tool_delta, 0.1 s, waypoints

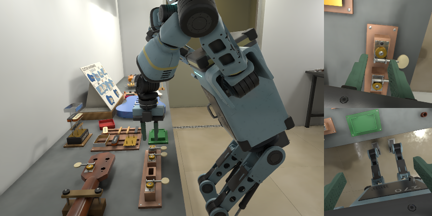R 32 92 1012, 0 100 0, -4 0 100, 110. L -58 344 779, 1 100 0, 99 -1 -12, 34. Base. Camera 430, -1 28 96, 100 4 0

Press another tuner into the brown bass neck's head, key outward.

R500500500 L506505512500501485500 B500500500
